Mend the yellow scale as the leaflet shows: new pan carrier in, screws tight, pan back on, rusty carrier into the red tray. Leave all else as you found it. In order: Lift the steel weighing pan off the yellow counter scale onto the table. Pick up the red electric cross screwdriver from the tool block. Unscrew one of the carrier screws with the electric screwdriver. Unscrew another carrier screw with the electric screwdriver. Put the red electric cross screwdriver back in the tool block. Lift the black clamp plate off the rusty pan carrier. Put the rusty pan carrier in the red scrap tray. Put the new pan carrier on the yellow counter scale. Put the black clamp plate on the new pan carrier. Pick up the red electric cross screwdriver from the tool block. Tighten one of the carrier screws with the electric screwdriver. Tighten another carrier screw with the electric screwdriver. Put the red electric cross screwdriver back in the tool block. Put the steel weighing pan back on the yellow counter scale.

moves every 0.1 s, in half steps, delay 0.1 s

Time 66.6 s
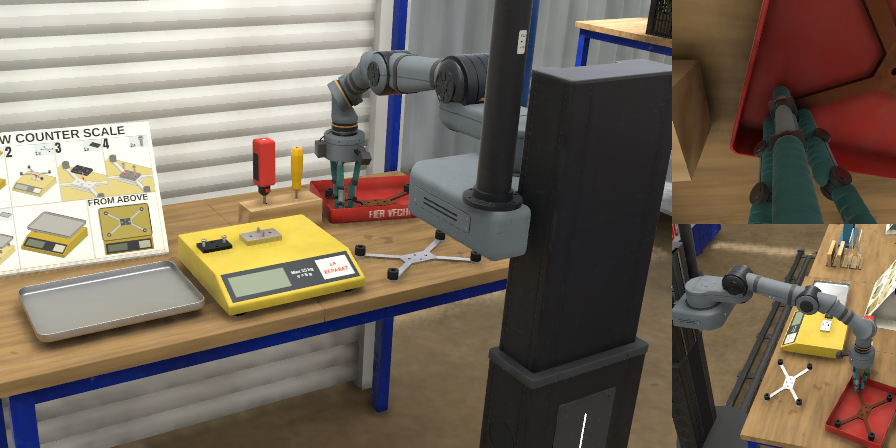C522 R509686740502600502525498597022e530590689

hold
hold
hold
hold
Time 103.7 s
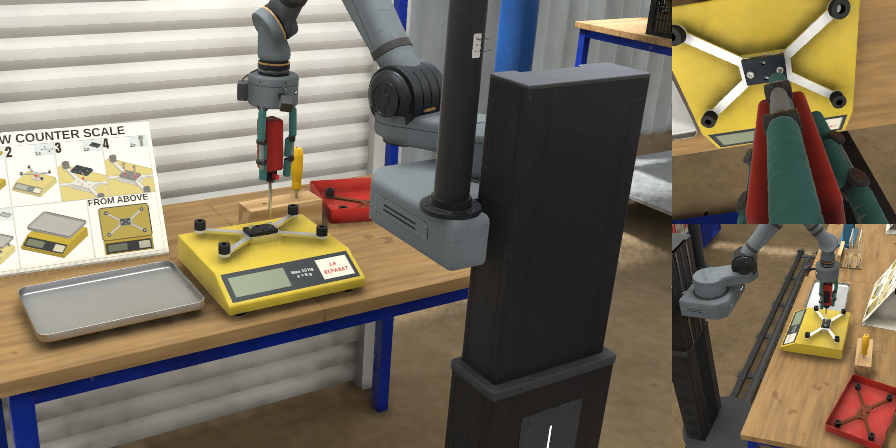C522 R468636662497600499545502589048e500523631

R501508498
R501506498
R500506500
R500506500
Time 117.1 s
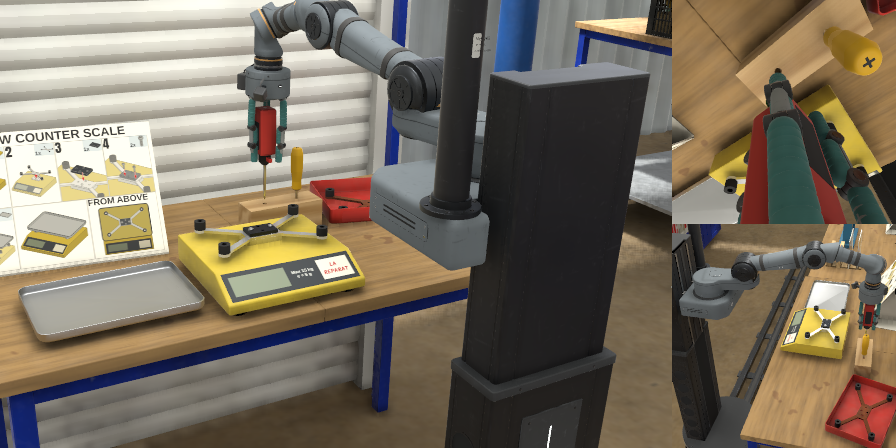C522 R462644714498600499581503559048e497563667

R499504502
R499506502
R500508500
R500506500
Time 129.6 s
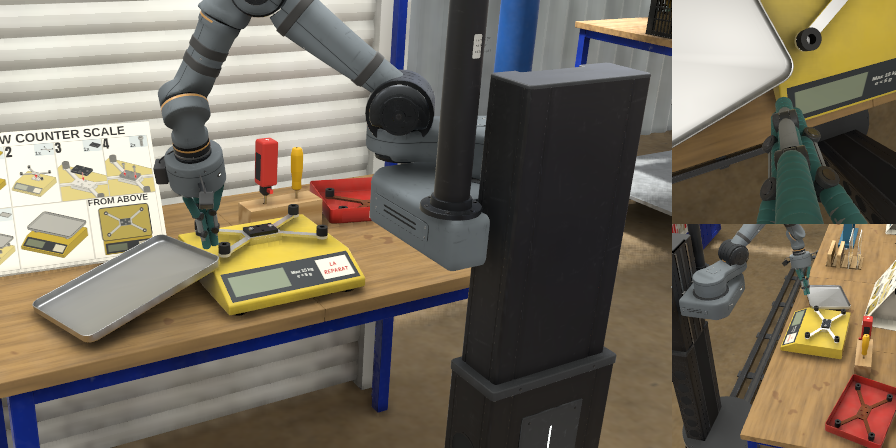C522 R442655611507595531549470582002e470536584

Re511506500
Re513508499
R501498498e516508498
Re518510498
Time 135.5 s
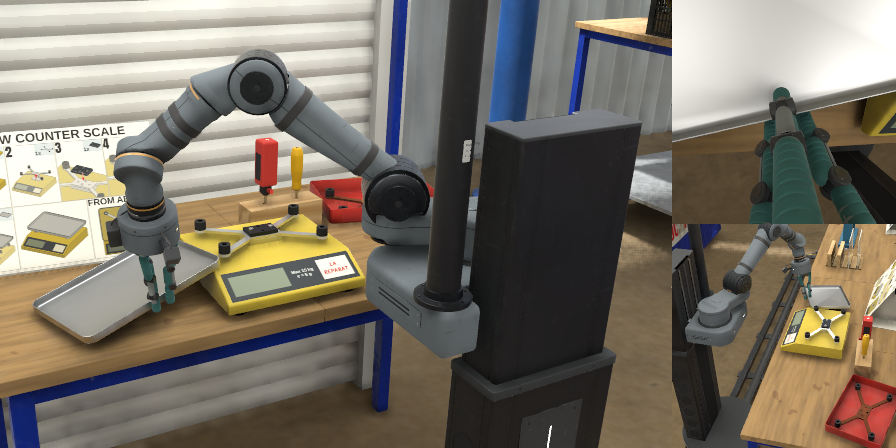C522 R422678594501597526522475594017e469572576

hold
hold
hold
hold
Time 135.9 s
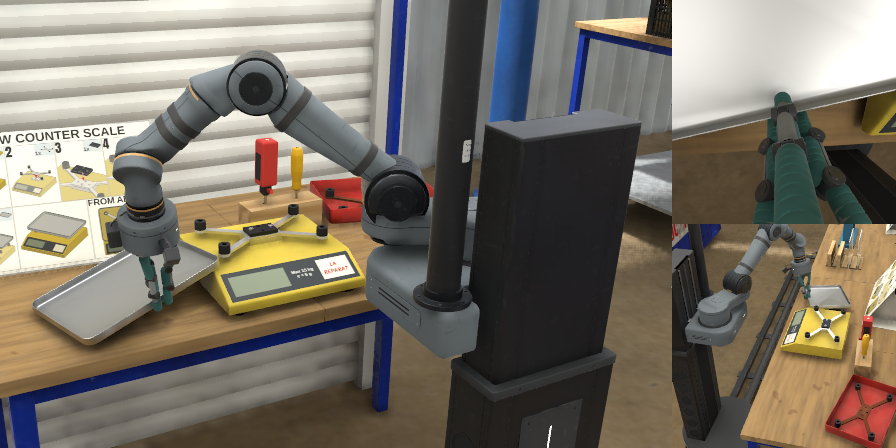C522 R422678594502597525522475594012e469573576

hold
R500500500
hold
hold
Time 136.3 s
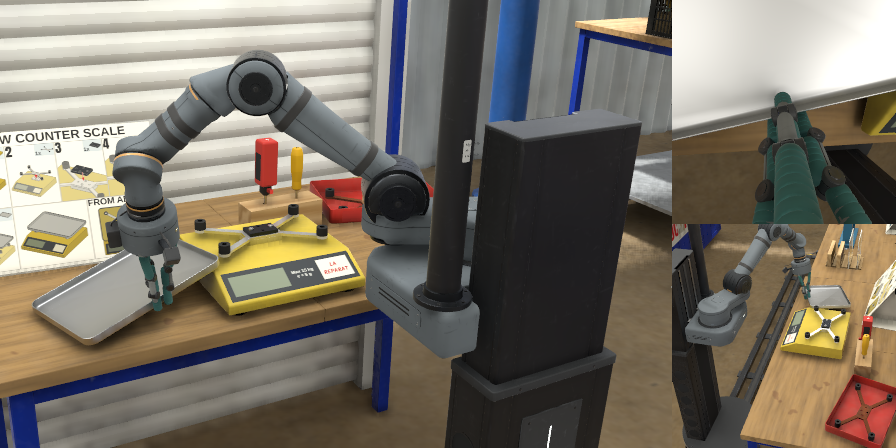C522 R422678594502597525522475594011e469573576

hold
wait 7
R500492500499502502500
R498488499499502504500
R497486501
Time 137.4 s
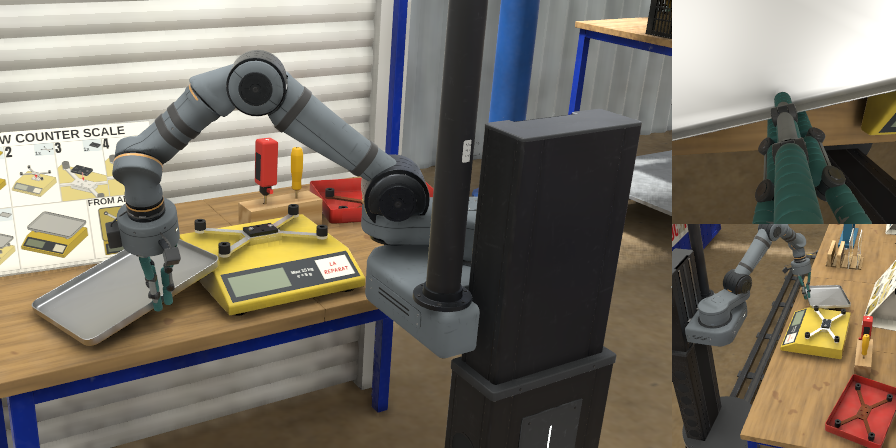C522 R422678594502597524522476594011e469573577

R500486500500500504500
R500484500499500508500
R500480500498500510500
R502478501498502510500
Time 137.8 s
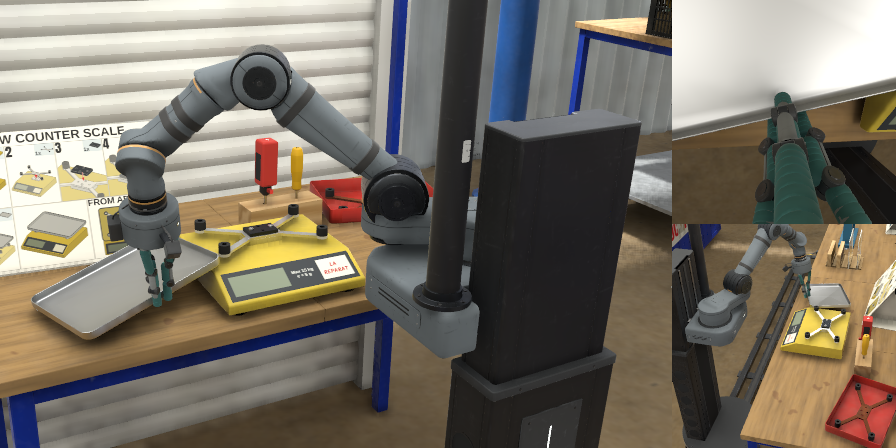C522 R422676594500598522523479595011e471570578

R503480503501502509500
R501488503502500507500
R500494500
hold
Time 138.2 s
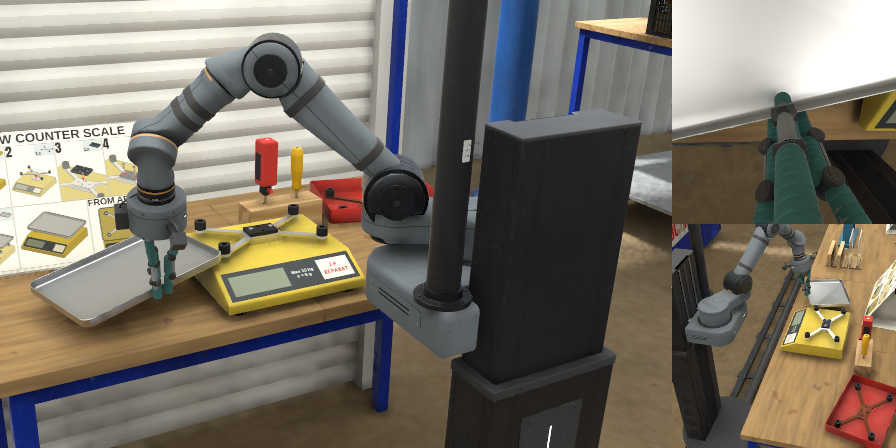C522 R422672595494598520524482595011e475566579

hold
R500478500500500506500
R499458502498502510500
R501448503498502510500
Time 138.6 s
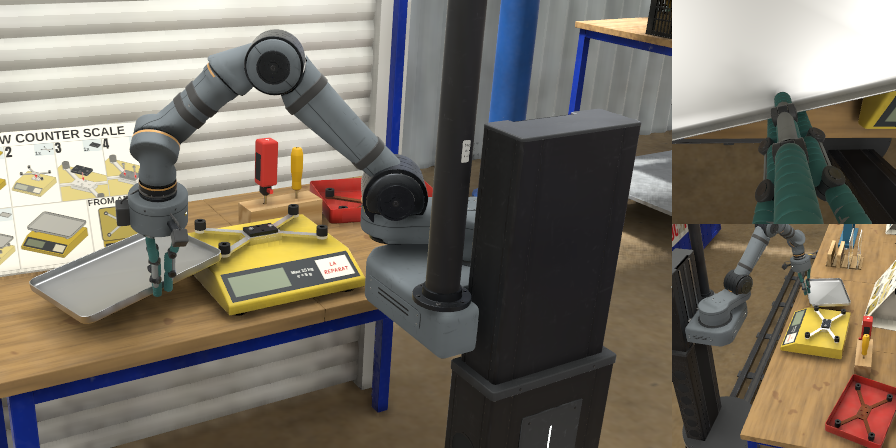C522 R422670594492598519525484595011e476565579

R503448503496504509500
R503448503496504509500
R510450508497506507500
R521454519500508504500
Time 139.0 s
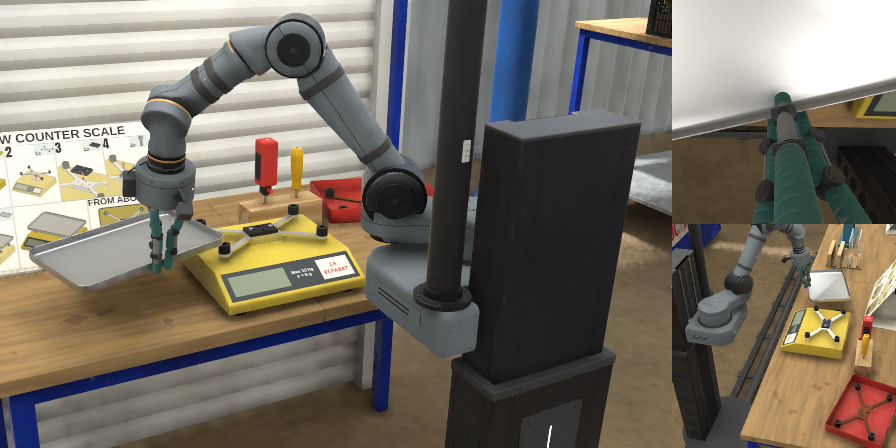C522 R423659595487598515528489595011e484559582

R532460527503510503500
R544474536503510503500
R554486542502508501500
R559494548502508501500e539482515
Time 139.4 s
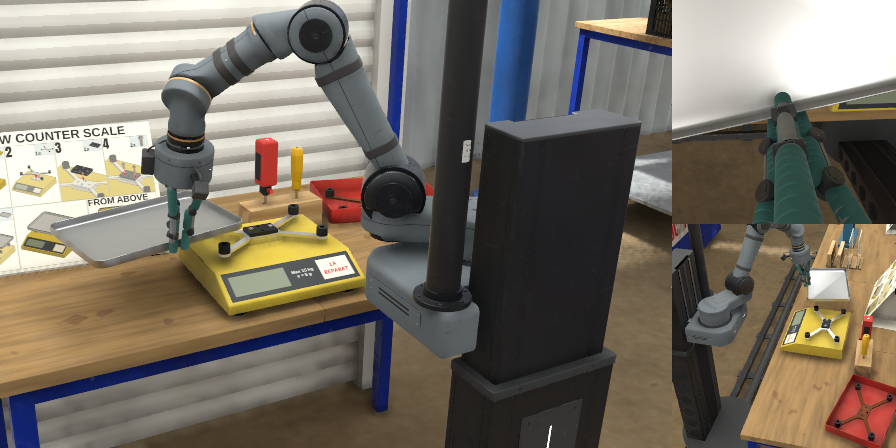C522 R431652602486598515535490593011e492553584

R561498549502508501500e540484513
R561498547504508501500e540486513
R559496546504508501500e540488513
R561496547504508501500e538490512
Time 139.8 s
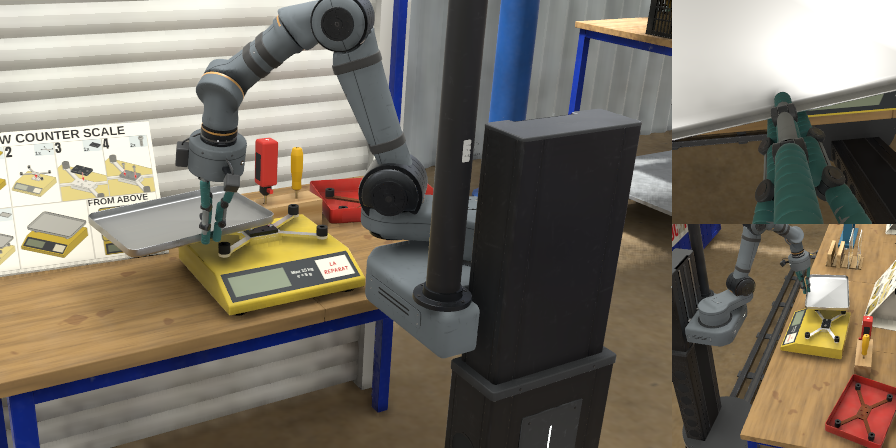C522 R445652612487598516540490591011e502549589

R561498547503508499500e537492514
R561498547502508501500e535494514
R561498549504508501500e538496512
R561496547504508501500e538496512
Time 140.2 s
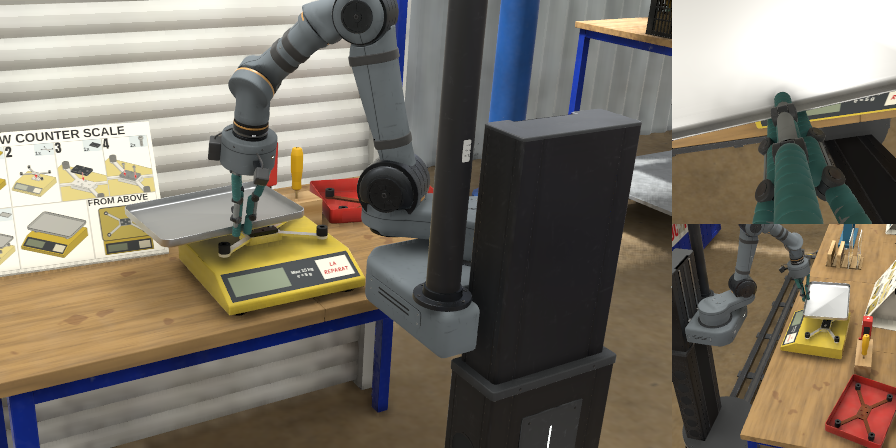C522 R458652623488598516545491589011e511547592

R559498546504508501500e536498512
R559498546504508501500e531498508
R558500544503508499500e527500508
R542510531503506499500
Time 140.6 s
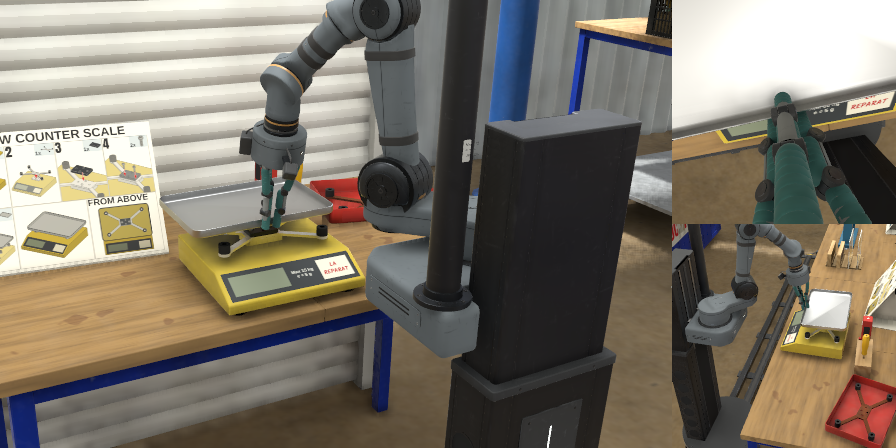C522 R471653633489598517550491586011e519546596

R523520517504504501500
R508514507
hold
R500496500
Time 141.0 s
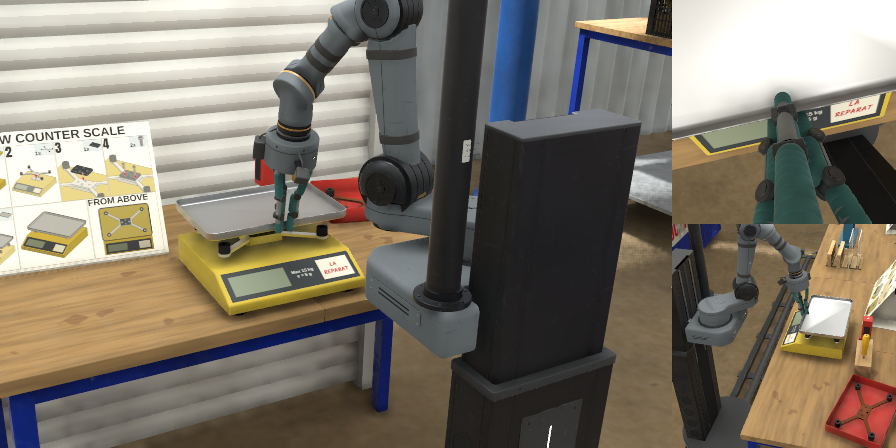C522 R476656637490598517553490584011e521546598

hold
hold
R503500499501498503500
R504504500500498504500
R504506500
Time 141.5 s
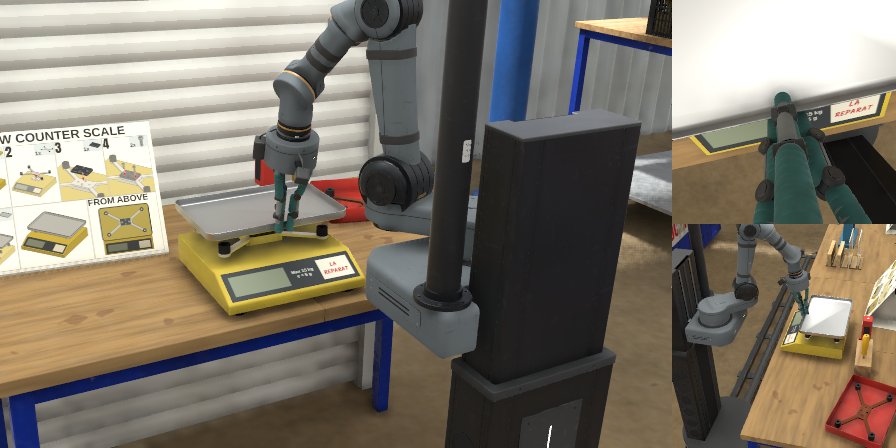C522 R476656637490598517552491585011e521546598

R502508501502500501500
R500508500503500499500
R497506501
R500506500
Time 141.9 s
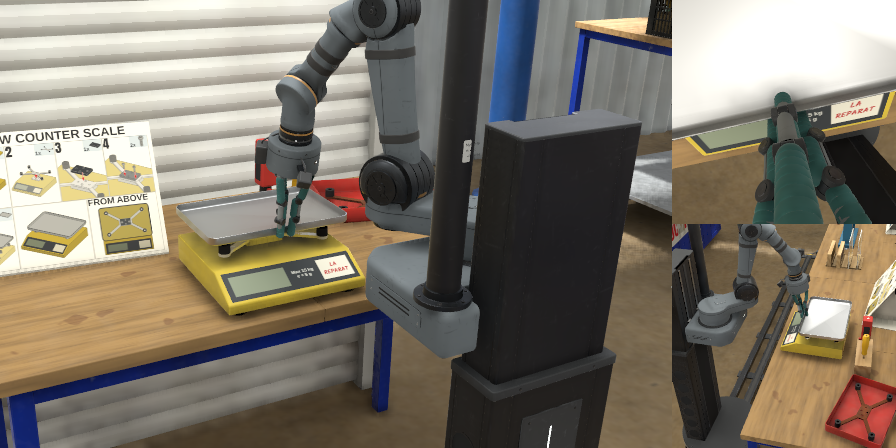C522 R476659636490598516552492585011e519546600

R502508501
R500508500503500499500
R499508502
R499508502
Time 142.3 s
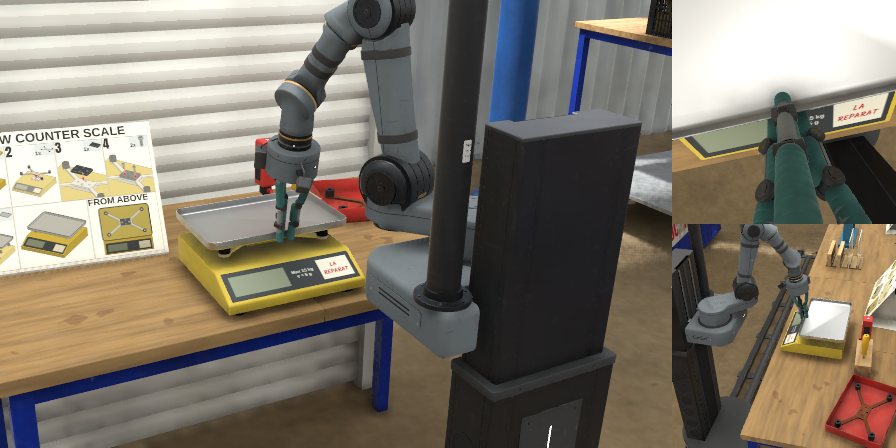C522 R476661637490598516552491585011e517546601

R502506501
R500498500504500501500
R502498501
R502498501502500501500
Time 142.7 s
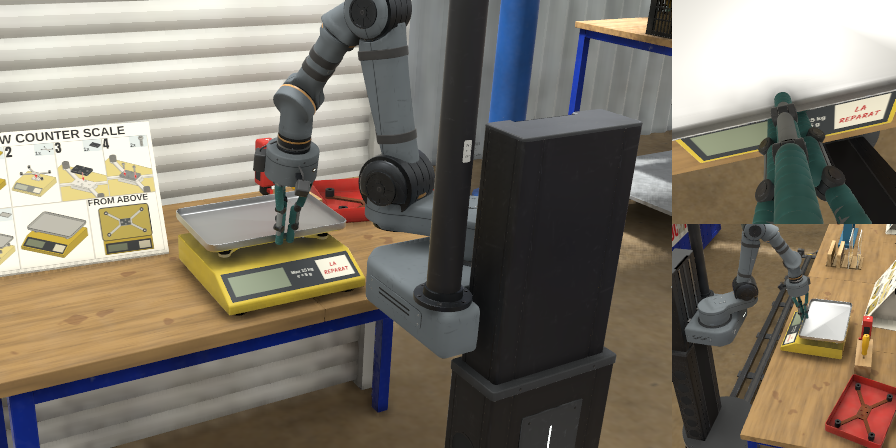C522 R476662637490598517552491585011e516546601

hold
hold
hold
R499498502502500501522
R501500503499500497500
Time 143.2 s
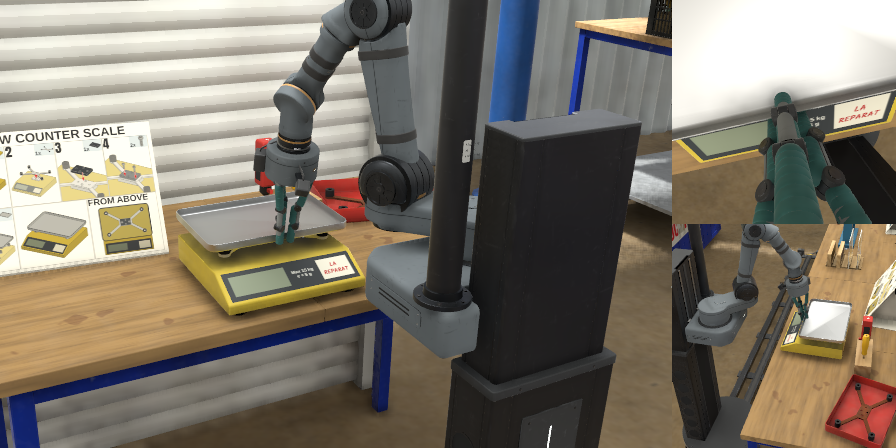C522 R476662637490598517552491585011e516546601

hold
hold
hold
hold
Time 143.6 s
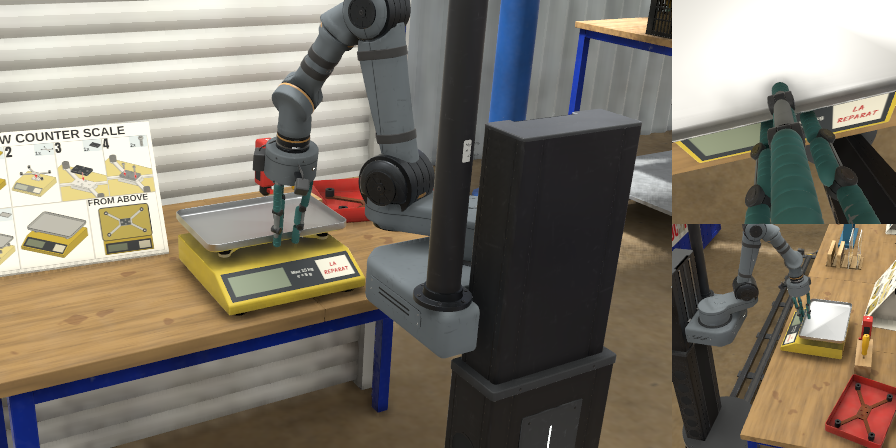C522 R476662637491598516552491585033e516547602

hold
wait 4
R499502497
hold
hold
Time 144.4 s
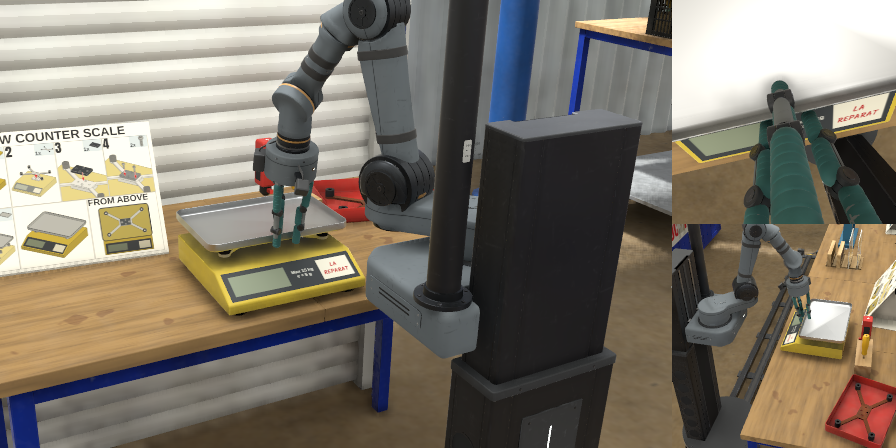C522 R476662637491598516552491585034e516547602

R500498500500500500500
R500480500
R500458500500500500540
R504440495496500499540
R509430488491500495540
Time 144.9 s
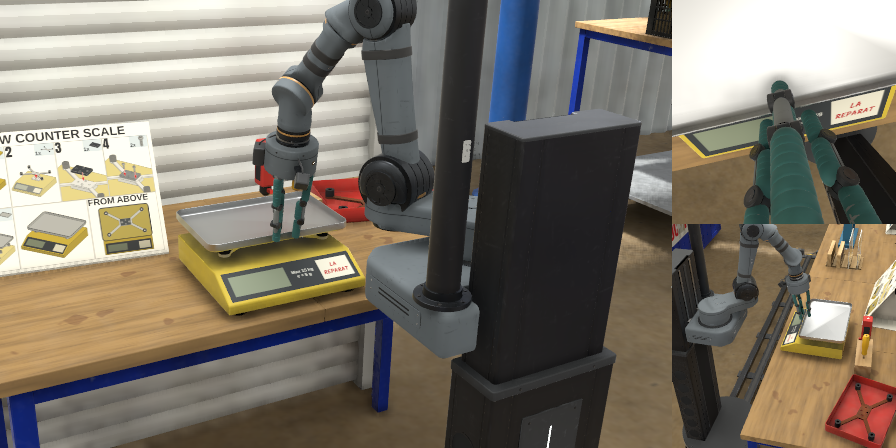C522 R476658637491598516552491585034e519546599

R511426483486500491538
R510426478483500489500
R510430478482500491500
R510438480484500492500
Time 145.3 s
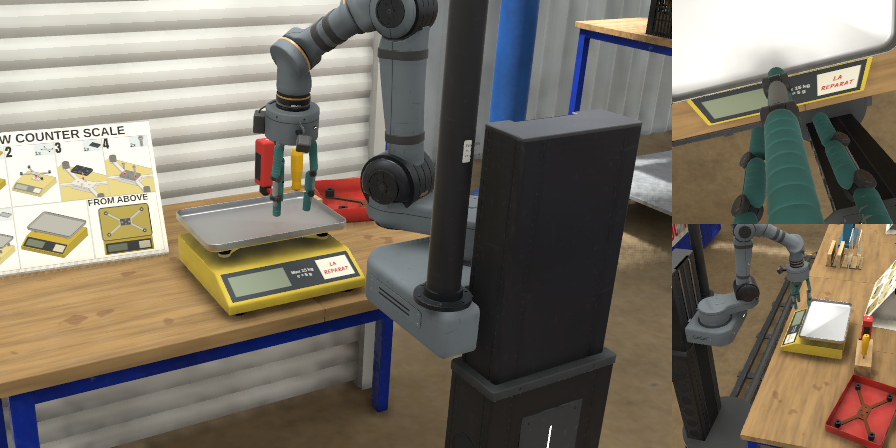C522 R479642633496600508552495585063e527545597

R508454486488500493500
R505468491491500495500
R503484497
hold
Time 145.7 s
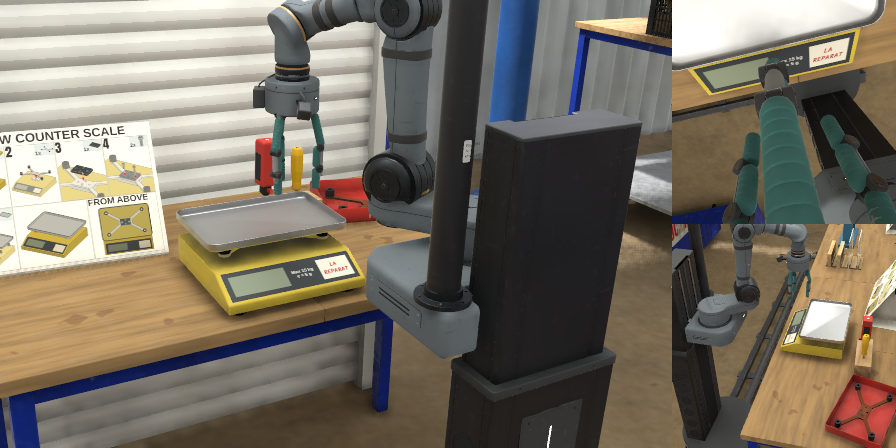C522 R480631629500600499551501586076e528545598

hold
hold
hold
hold
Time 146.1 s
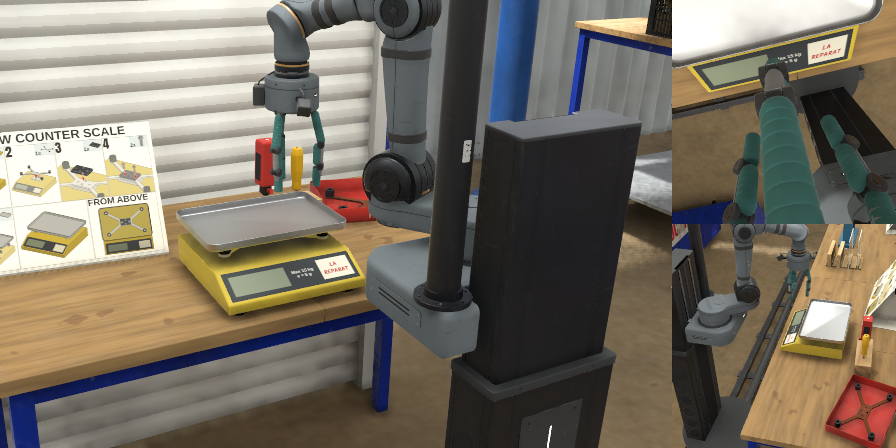C522 R480630629501600498551501586076e528545599

hold
hold
hold
hold
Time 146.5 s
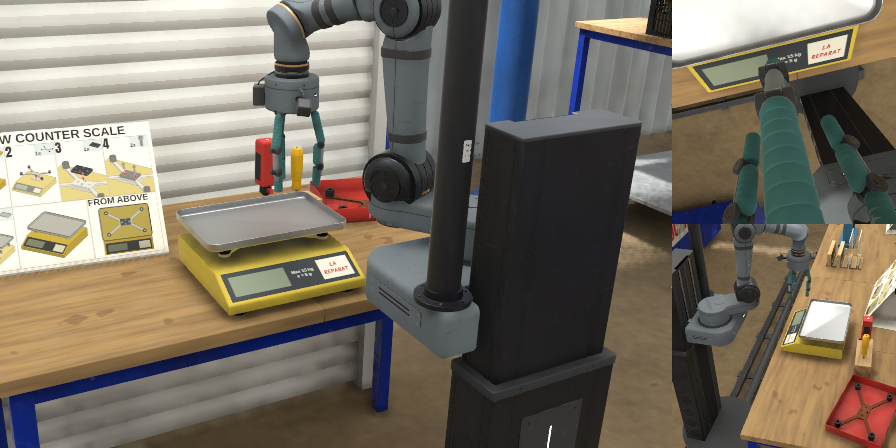C522 R480630630501600498551501586076e528545599

done
